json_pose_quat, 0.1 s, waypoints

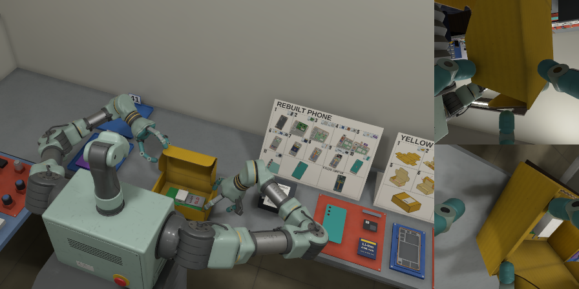R 427 -157 873, -2 49 -87, -3 87 49, 91, tips 0 -53 147, 47 27 147, -46 27 147. L 482 80 987, -37 -87 -32, 89 -23 -40, 69, tips 0 42 146, 37 -21 146, -36 -21 146. Base. Camera -528 -425 2151, 68 20 -71, 34 -94 6
{"right": {"position": [0.427, -0.157, 0.873], "rotation": [0.005, 0.018, -0.967, -0.255], "gripper": 0.091, "thumb": [0.000, -0.053, 0.147], "index": [0.047, 0.027, 0.147], "middle": [-0.046, 0.027, 0.147]}, "left": {"position": [0.482, 0.080, 0.987], "rotation": [0.210, 0.563, 0.585, -0.545], "gripper": 0.069, "thumb": [0.000, 0.042, 0.146], "index": [0.037, -0.021, 0.146], "middle": [-0.036, -0.021, 0.146]}, "base": [0.000, 0.000, 0.000]}

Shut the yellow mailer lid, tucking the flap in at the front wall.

{"right": {"position": [0.426, -0.158, 0.863], "rotation": [0.006, 0.023, -0.970, -0.242], "gripper": 0.076, "thumb": [0.000, -0.054, 0.147], "index": [0.043, 0.016, 0.147], "middle": [-0.044, 0.021, 0.147]}, "left": {"position": [0.479, 0.075, 0.985], "rotation": [0.221, 0.571, 0.582, -0.535], "gripper": 0.067, "thumb": [0.000, 0.043, 0.147], "index": [0.038, -0.022, 0.146], "middle": [-0.037, -0.021, 0.147]}}
